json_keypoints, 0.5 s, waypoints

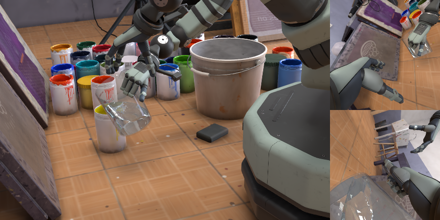R 590 61 216, 37 44 -82, -22 90 38, 0, tips 56 80 66, 19 38 54, 5 37 50, -11 35 45. L 479 195 365, 0 0 -100, -100 0 0, 81, tips 13 10 103, 18 -89 104, 3 -89 105, -11 -90 102. Camera -35 1045 710, 42 -81 -41, -90 -44 -4
{"right": {"points": [545.9, 8.1, 314.1, 592.0, 51.8, 211.7, 587.6, 69.7, 219.4], "thumb": [55.8, 80.0, 66.4], "index": [18.5, 38.2, 54.4], "middle": [4.5, 37.3, 50.2], "ring": [-10.8, 35.4, 44.6]}, "left": {"points": [479.7, 195.3, 484.9, 429.1, 195.2, 365.0, 529.7, 195.2, 364.8], "thumb": [12.6, 10.3, 103.3], "index": [17.7, -89.0, 104.3], "middle": [3.4, -89.5, 105.3], "ring": [-10.5, -90.1, 102.1]}}

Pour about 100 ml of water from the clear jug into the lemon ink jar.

{"right": {"points": [559.2, 0.6, 329.0, 595.7, 47.9, 224.5, 592.3, 65.6, 233.2], "thumb": [54.3, 80.0, 66.5], "index": [18.6, 39.3, 51.7], "middle": [4.6, 38.6, 47.6], "ring": [-11.0, 37.5, 42.1]}, "left": {"points": [479.4, 195.1, 485.1, 429.0, 195.0, 365.2, 529.6, 195.1, 365.1]}}
